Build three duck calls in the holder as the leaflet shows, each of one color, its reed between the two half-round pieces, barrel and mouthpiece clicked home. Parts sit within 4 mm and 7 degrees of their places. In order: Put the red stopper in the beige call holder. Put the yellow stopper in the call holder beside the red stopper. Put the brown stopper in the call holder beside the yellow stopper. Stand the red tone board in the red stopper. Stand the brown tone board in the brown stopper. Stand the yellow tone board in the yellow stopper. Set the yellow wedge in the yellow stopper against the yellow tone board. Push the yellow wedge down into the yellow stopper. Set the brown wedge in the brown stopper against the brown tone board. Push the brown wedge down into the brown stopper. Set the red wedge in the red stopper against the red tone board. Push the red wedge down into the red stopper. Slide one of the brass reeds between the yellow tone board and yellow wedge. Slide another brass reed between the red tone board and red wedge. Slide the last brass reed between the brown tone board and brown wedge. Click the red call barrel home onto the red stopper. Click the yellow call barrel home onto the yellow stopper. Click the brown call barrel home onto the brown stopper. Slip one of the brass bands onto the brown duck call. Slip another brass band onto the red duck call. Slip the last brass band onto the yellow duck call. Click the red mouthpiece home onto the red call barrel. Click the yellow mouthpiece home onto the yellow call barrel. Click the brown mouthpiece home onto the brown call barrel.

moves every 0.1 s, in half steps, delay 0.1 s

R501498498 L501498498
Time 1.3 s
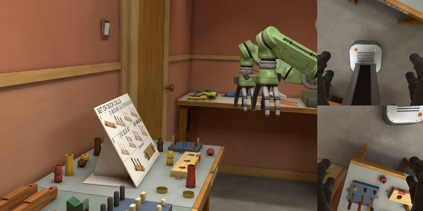C509 R597573686500600500509500400126t518426647i518574647m482574647r482426647e660535648 L596562600500600500491500600126t518574647i518426647m482426647r482574647e656527559

R501492498 L501494498
R502478497e500482500 L504480498e500482500
R504464498e500468500 L504464498e500466500
R504458498e500460500 L504456498e500460500
R503466500e500464500 L504466498e500466500
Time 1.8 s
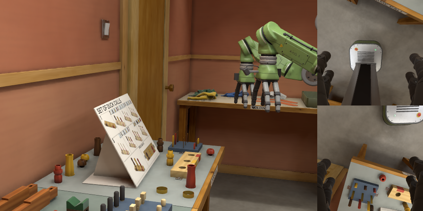C509 R597568686500600500509500400126t518426647i518574647m482574647r482426647e660531648 L596557600500600500491500600126t518574647i518426647m482426647r482574647e656523559

R501480498e500480500 L501482498e500480500
R501494498
hold
hold
hold
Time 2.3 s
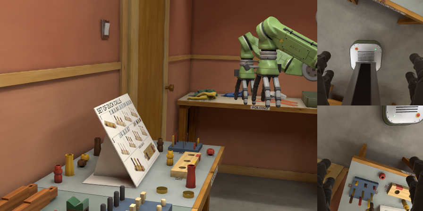C509 R597565686500600500509500400126t518426647i518574647m482574647r482426647e659527649 L596554600500600500491500600126t518574647i518426647m482426647r482574647e656518559

hold
L504498498
hold
Re499514502
hold
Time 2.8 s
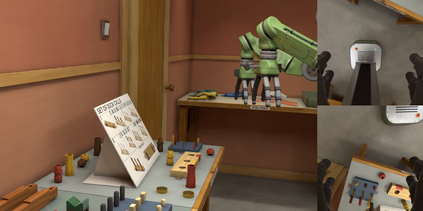C509 R597564686500600500509500400126t518426647i518574647m482574647r482426647e660527648 L596554600500600500491500600126t518574647i518426647m482426647r482574647e656518559

hold
hold
hold
B502500499
B507501495
B514501489
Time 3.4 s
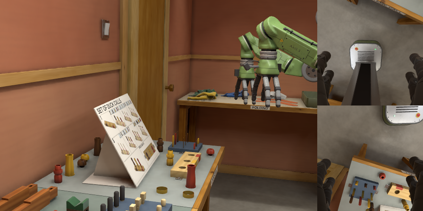C509 R597564686500600500508500400126t518426647i518574647m482574647r482426647e659527649 L596553600500600500491500600126t518574647i518426647m482426647r482574647e656518559

B522501484
B530501479
B536502474
B542503470
B547503466
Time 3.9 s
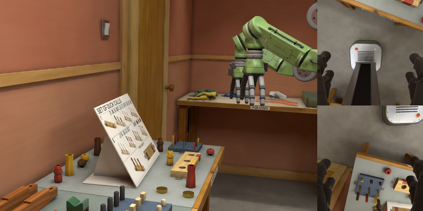C509 R590564691500600500501500400126t518426647i518574647m482574647r482426647e650527649 L583553605500600500499500600126t518574647i518426647m482426647r482574647e641518560

B551502463
B554502460
B557502458
B560502456
B561502456
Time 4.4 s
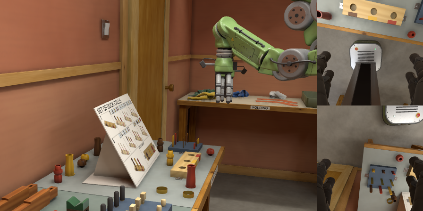C509 R577564702500600500487500401126t518426647i518574647m482574647r482426647e631527652 L557554618500600500513500599126t518574647i518426647m482426647r482574647e610518565

B561502455
B560503456
B558503457
B556502460
B552502462
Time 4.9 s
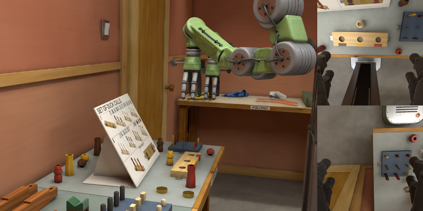C509 R563565717500600500471500404126t518426647i518574647m482574647r482426647e609527658 L530554637500600500529500596126t518574647i518426647m482426647r482574647e575518576

B548502465
B542502469
B537502473
B531502478
B524502482
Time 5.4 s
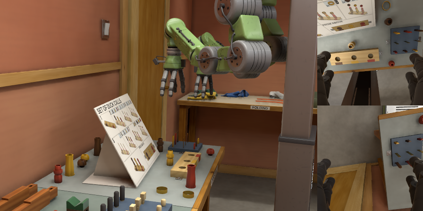C509 R555565729500600500460500408126t518426647i518574647m482574647r482426647e594527665 L514554653500600500540500592126t518574647i518426647m482426647r482574647e549518588

B517501487
B509501493
hold
hold
hold
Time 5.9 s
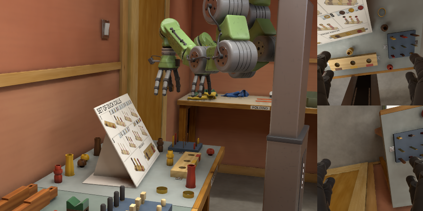C509 R554565732500600500457500410126t518426647i518574647m482574647r482426647e589527668 L510554658500600500542500591126t518574647i518426647m482426647r482574647e541518592

hold
hold
hold
hold
hold
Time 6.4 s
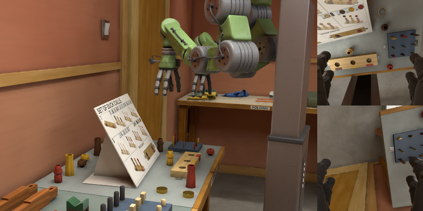C509 R554565732500600500457500410126t518426647i518574647m482574647r482426647e589527668 L510554658500600500542500591126t518574647i518426647m482426647r482574647e541518593

hold
L490486500500490500500t500498500i500502500m500502500r500498500
L482482504500486500500t500492500i500508500m500508500r500492500
L486488502500490500500t500488500i500512500m500512500r500488500
Lt500489500i500511500m500511500r500489500
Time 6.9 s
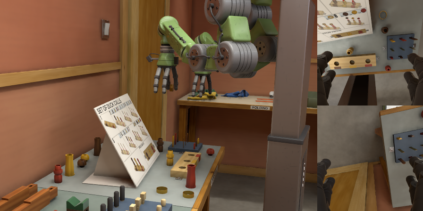C509 R554564732500600500457500410126t518426647i518574647m482574647r482426647e589527668 L507551658500600500537500593121t518569647i518431647m482431647r482569647e540516594

Lt500492500i500511500m500511500r500489500
L502498497t500494500i500511500m500511500r500489500
Lt500495500i500511500m500511500r500489500
Lt500495500i500511500m500511500r500489500
Lt500493500i500511500m500511500r500489500
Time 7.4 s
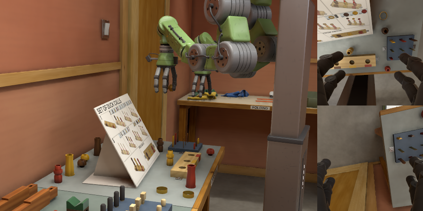C509 R554564732500600500457500410126t518426647i518574647m482574647r482426647e589527668 L507551658500600500536500593091t518556647i518449647m482449647r482551647e540516594

Lt500492500i500511500m500511500r500489500
L494496498502500501500t500491500i500512500m500512500r500488500
L485492497t500491500i500512500m500512500r500488500
L486494495t500491500i500512500m500512500r500488500
Lt500492500i500505500m500505500r500495500
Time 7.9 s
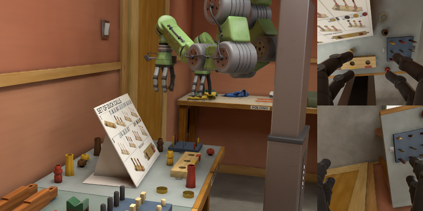C509 R554565732500600500457500410126t518426647i518574647m482574647r482426647e589527668 L505551658500600500536500593062t518543647i518465647m482465647r482535647e539516595

Lt500489500i500506500m500506500r500494500
L501498498t500488500
Lt500494498i500512497m500512497r500488497
Lt500498500i500501500m500501500r500499500
L494498495t500498500i500499500m500499500r500501500
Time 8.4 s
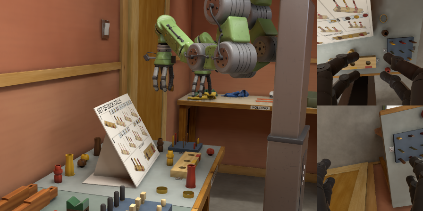C509 R554564732500600500457500410126t518426647i518574647m482574647r482426647e589527668 L505551658500600500536500593037t518529646i518476646m482476646r482524646e539516595

L473494493
L447492488
L420494481t500499500
L402496471499498502500
L397496457
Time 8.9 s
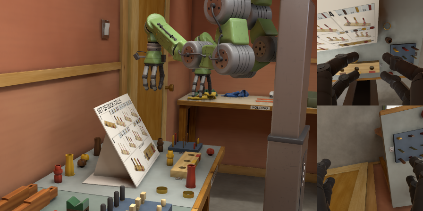C509 R554564732500600500457500410126t518426647i518574647m482574647r482426647e589527668 L492549656500600500536500593038t518527647i518473646m482473646r482527646e534514596

L400496447500492503500
L406496436499480504500
L414494427499470504500
L423494419498464503500
L428496413498462503500
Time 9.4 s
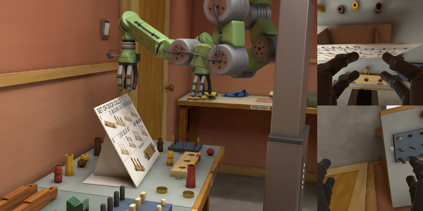C509 R554564732500600500457500410126t518426647i518574647m482574647r482426647e589527668 L466549641499600499520501598038t518527647i518473646m482473646r482527646e524512595

L431498408499458504500
L437498407499454504500
L441502405499452504500
L443508402500452503500
L446516401502450501500e475508467
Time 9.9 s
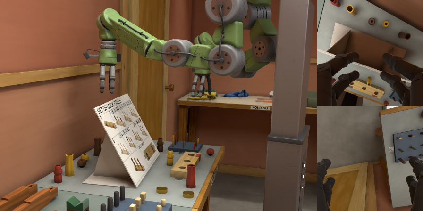C509 R554564732500600500457500410126t518426647i518574647m482574647r482426647e589527668 L449549616497600498480502598038t518527647i518473646m482473646r482527646e517513587

L446524404502448501500e474504468
L447536407502448501500e472508470
L448546412502450501500
L451558422502450501500
L452572433502450501500
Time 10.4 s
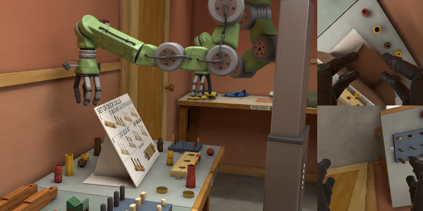C509 R554564732500600500457500410126t518426647i518574647m482574647r482426647e589527668 L434558592498600499438500578038t518527647i518473646m482473646r482527646e509516579

L455584443500452500500
L458590452500454500500
L461596462502458501500
L464600471502460501500
L467600478502464501500
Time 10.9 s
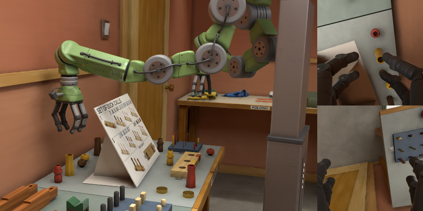C509 R554564732500600500457500410126t518426647i518574647m482574647r482426647e589527668 L423582579501600500411501546038t518527647i518473646m482473646r482527646e500526573

L472592484500470503500
L480572493500478503500
L490546500500488503500
L496520502
L502506501
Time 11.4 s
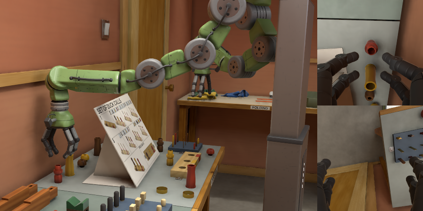C509 R554564732500600500457500410126t518426647i518574647m482574647r482426647e589527668 L417601576501600500404501526038t518527647i518473646m482473646r482527646e493529571

hold
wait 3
L503498500
hold
hold
L503510502t500498500i500501500m500501500r500499500
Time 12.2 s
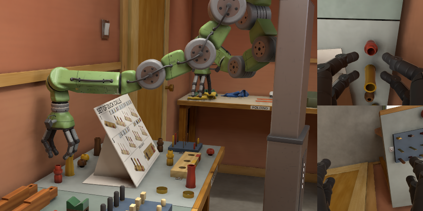C509 R554564732500600500457500410126t518426647i518574647m482574647r482426647e589527668 L417601576500600500404500527038t518527647i518473646m482473646r482527646e494530572

L503526502t500497499i500505499m500505499r500495499
L503536502t500489496i500516495m500516495r500484495
L502536501t500498499i500503499m500503499r500497499
L502530501t500491498i500512497m500512497r500488497
L502522501499498502500t500505503i500492503m500492503r500508503
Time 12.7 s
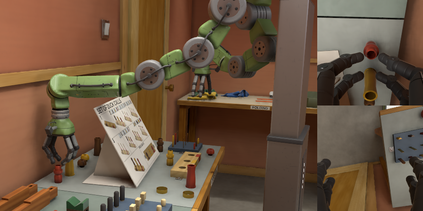C509 R554564732500600500457500410126t518426647i518574647m482574647r482426647e589527668 L417608576500600500404500527021t518520644i518483644m482483644r482517644e493530572

L502510501t500504502
Lt500506502i500491503
Li500496501m500496501r500504501
Lt500501500i500499500
Lt500497500i500504500m500503500r500497500
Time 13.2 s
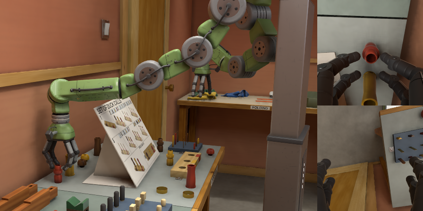C509 R554564732500600500457500410126t518426647i518574647m482574647r482426647e589527668 L417611576500600500403500526033t518525647i518475647m482476647r482524647e492531572

Lt500491500i500507500m500509500r500491500
Lt500497500i500502500m500502500r500498500
Lt500495498i500509497m500508497r500492497
Lt500498500i500503500m500502500r500498500
Lt500496500i500504500m500504500r500496500
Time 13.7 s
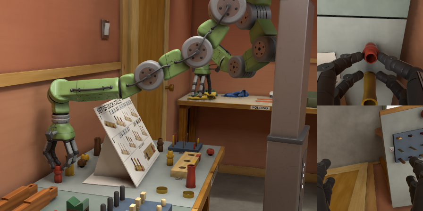C509 R554564732500600500457500410126t518426647i518574647m482574647r482426647e589527668 L417611576500600500403500526020t518518646i518482646m482483645r482517645e492531572

Lt500502501i500498501
Lt500498499i500505498m500503499r500497499
Lt500492496i500514494m500511495r500489495
Lt500483494i500523491m500520491r500480491
L501494498t500483494i500522491m500519492r500481492
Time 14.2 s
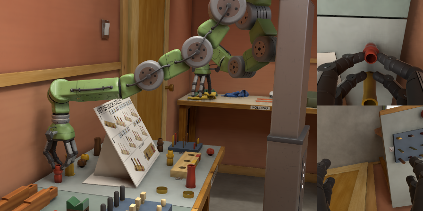C509 R554564732500600500457500410126t518426647i518574647m482574647r482426647e589527668 L417611576500600500403500526016t518517646i518484646m482490644r482510644e492531572

L503474500t500485494m500512495r500488495
L505450504500498500500i500524489
L509422514502492501500
L515402523502488501500
L522392534502486504500
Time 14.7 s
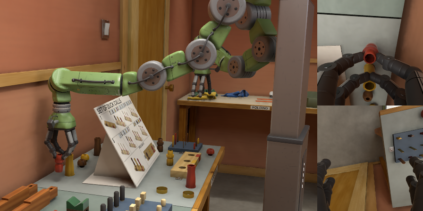C509 R554564732500600500457500410126t518426647i518574647m482574647r482426647e589527668 L418599578499600500403499522015t518515646i518484646m482494642r482506642e495531572

L528394540504484505500
L533398546505482506500
L535398550507482508500
L540402554510482507500
L544406555510480507500
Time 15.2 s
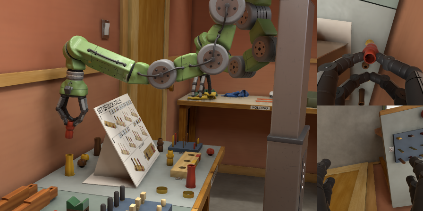C509 R554564732500600500457500410126t518426647i518574647m482574647r482426647e589527668 L425572590491600504401491507015t518515646i518484646m482494642r482506642e503530576

L548410557510478507500
L551412559510478507500
Re499502502 L558418562510478507500e537476517
L564426564510478507500
L573436566509478504500
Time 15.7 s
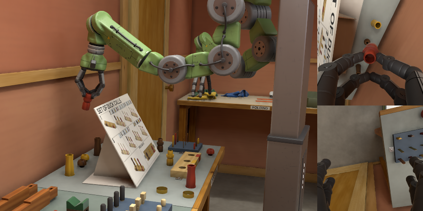C509 R554564732500600500457500410126t518426647i518574647m482574647r482426647e589527668 L438549606482598510402483487015t518515646i518484646m482494642r482506642e513526580

L580448566509478501500
L589464565508478499500
L596484562508478499500
L599502558507478498500
L601518552505478494500
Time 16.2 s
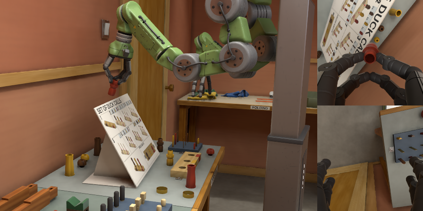C509 R554564732500600500457500410126t518426647i518574647m482574647r482426647e589528668 L460540623477596513407482466015t518515646i518484646m482494642r482506642e526524583

L602534547503478490500
L600546543500478490500
L596554538500478490500
L592562533499478487500
L589568530498478486500
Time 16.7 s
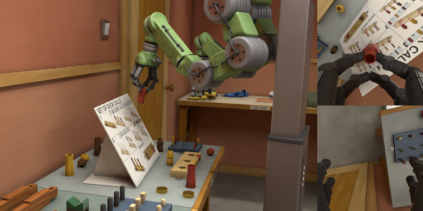C509 R554564732500600500457500410126t518426647i518574647m482574647r482426647e589528668 L483549634481598510414488450015t518515646i518484646m482494642r482506642e540530581

L586572528498480486500
L584576524498480486500
L582578523496482485500
L579580521495482486500
L577582519495484489500
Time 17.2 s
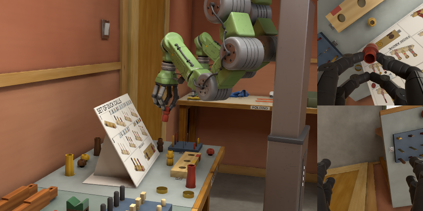C509 R554564732500600500457500410126t518426647i518574647m482574647r482426647e589528669 L508570642492600504425497434015t518515646i518484646m482494642r482506642e547540579

L574586517497484490500
L574586514497486490500
L569586514498490493500
L563584512499492494500
L551570508
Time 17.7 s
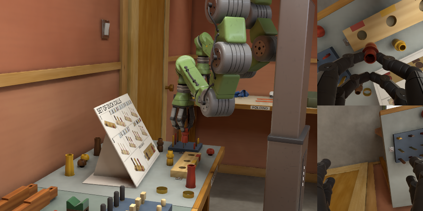C509 R554565732500600500457500410126t518426647i518574647m482574647r482426647e589528668 L527593647498600500434499425015t518515646i518484646m482494642r482506642e550553577

L535550503
L517526497501500498500
L505508496
hold
hold
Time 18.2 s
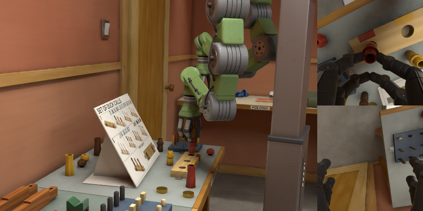C509 R554564732500600500457500410126t518426647i518574647m482574647r482426647e589528669 L533602648500600500435500424015t518515646i518484646m482494642r482506642e551556575

hold
hold
L501500496
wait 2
Lt500487495i500524488
hold
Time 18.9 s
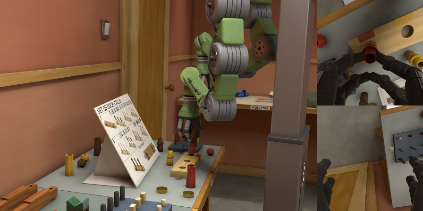C509 R554564732500600500457500410126t518426647i518574647m482574647r482426647e589528669 L533602648500600500435500424015t518515646i518484646m482494642r482506642e551557575

hold
L498506496501500498500
L498512496505500496500t500485494i500522490
L498512496
L500510497
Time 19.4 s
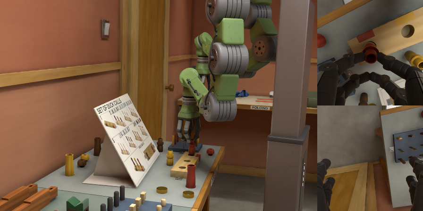C509 R554565732500600500457500410126t518426647i518574647m482574647r482426647e589528669 L532603647501600501435502424015t518516647i518486645m482494642r482506642e551557574

L501506498
Lt500486494i500521490m500510495r500490495
hold
hold
L501504496
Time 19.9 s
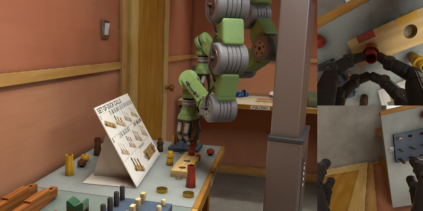C509 R554564732500600500457500410126t518426647i518574647m482574647r482426647e589528669 L532605647501600502435503424015t518516647i518486645m482494642r482506642e551557573

L501510496
L502516494
L502524494t500483493i500521491m500512494r500488494
L502530494t500479491i500523490m500516492r500484492
L502534494t500477489i500525488m500519489r500481489
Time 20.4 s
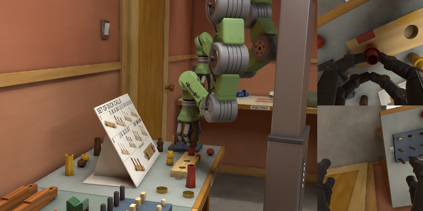C509 R554564732500600500457500410126t518426647i518574647m482574647r482426647e589528668 L532606647502600502435503424014t518518647i518488643m482494642r482506642e551557573

L501534491t500477489
L501530491
L500524493t500476489i500527487m500520488r500480488
L500520493t500475488i500531485m500522487r500478487
L501508496t500473486i500533482m500525484r500475484
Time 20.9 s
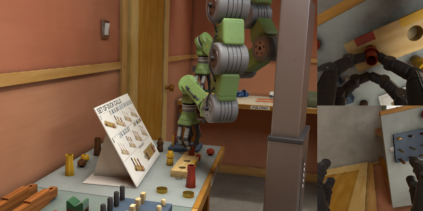C509 R554564732500600500457500410126t518426647i518574647m482574647r482426647e589528668 L532610647502600502435503424014t518516646i518487643m482495642r482505642e552557572

L498498499i500534482
hold
L498498499
Lt500474487i500533482m500524485r500476485
hold
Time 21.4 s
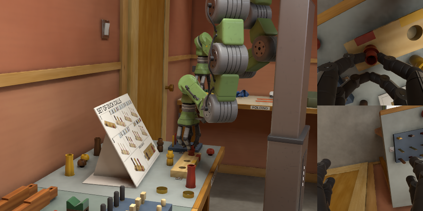C509 R554565732500600500457500410126t518426647i518574647m482574647r482426647e589528669 L532610647502600502435503424014t518516646i518487644m482495642r482505642e552558572

Lt500480491i500526488m500518490r500482490
Lt500493498i500509497m500507497r500493497
Lt500501500i500500501m500499500r500501500
Lt500501500i500499500
Lt500501500i500498500m500499500r500501500
Lt500502500i500498500m500498500r500502500
L501500498t500506500i500494501m500492501r500508501
Lt500509500i500488501m500485502r500515502
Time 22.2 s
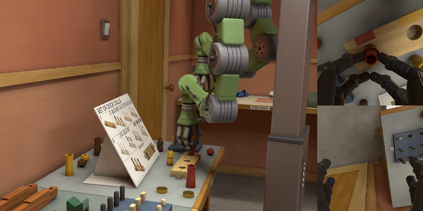C509 R554564732500600500457500410126t518426647i518574647m482574647r482426647e589528669 L532610647502600502435503424019t518519647i518484645m482492643r482508643e552557572

Lt500506500i500489501m500484503r500516503
Li500494501
Lm500493502r500507502
hold
hold
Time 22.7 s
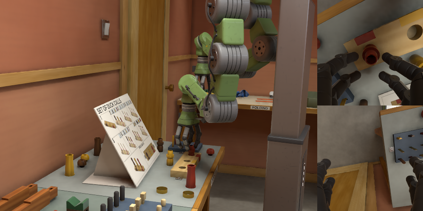C509 R554564732500600500457500410126t518426647i518574647m482574647r482426647e589528669 L532610647501600502435503424038t518527647i518473646m482476646r482525646e552557572

Lm500499500r500501500
Lm500499500r500501500
hold
L501496498
L501484498
L500470497
L493462492
L481462486500502500500
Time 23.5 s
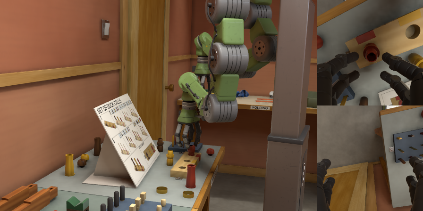C509 R554564732500600500457500410126t518426647i518574647m482574647r482426647e589528669 L532606647501600502435503424038t518527647i518473646m482473647r482527647e551557573

L454470471499506502500
L433480456498508503500
L424486442496508502500
L426490436496508502500
L441500449496508502500
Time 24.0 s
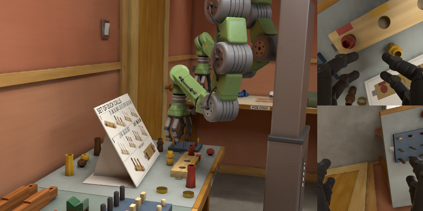C509 R554565732500600500457500410126t518426647i518574647m482574647r482426647e589528669 L519599639501600501431501427038t518527647i518473646m482473647r482527647e551556571

L460510466
L482508484
hold
L501500498
hold
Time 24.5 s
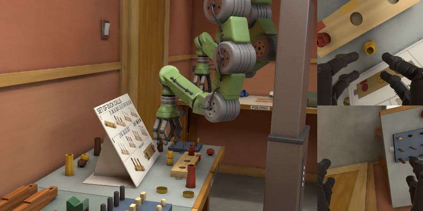C509 R554564732500600500457500410126t518426647i518574647m482574647r482426647e589528669 L510600631500600500429500430038t518527647i518473646m482473647r482527647e552556570

L502504497t500498500i500502500m500502500r500498500
L501524498t500495499i500508498m500508498r500492498
L500546500t500498500i500502500m500502500r500498500
L500550500t500494498i500508498m500509498r500491498
L501540498t500501501i500498501m500498501r500502501
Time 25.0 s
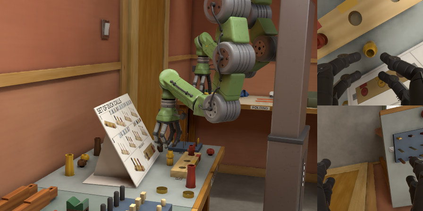C509 R554564732500600500457500410126t518426647i518574647m482574647r482426647e589528669 L510605631500600499429499430030t518523646i518478645m482478646r482522646e552557569

L501522498
Lt500503501
hold
hold
Lt500497500i500502500m500503500r500497500
Lt500491500i500508500m500505500r500495500
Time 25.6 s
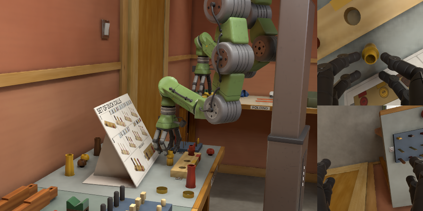C509 R554564732500600500457500410126t518426647i518574647m482574647r482426647e589528669 L510611631500600499429500430032t518524647i518476646m482476647r482524647e553557568

Lt500493500i500510500m500505500r500495500
Lt500495500i500505500m500505500r500495500
Lt500499500i500504500m500505500r500495500
Li500502500m500501500r500499500
Lt500493498i500510497m500508497r500492497
